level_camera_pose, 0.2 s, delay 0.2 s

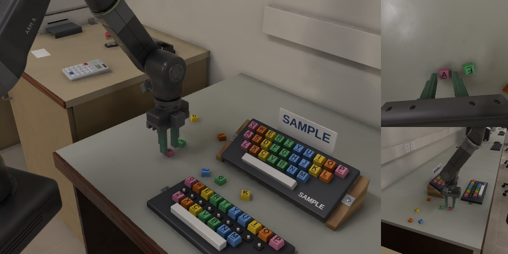R -56 624 906, 0 100 0, 67 0 74, 30. Base. Camera 654, 0 53 85, 100 0 0
R486656477500600500567500574030 B500500500

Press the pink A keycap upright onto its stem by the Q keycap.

R486659477
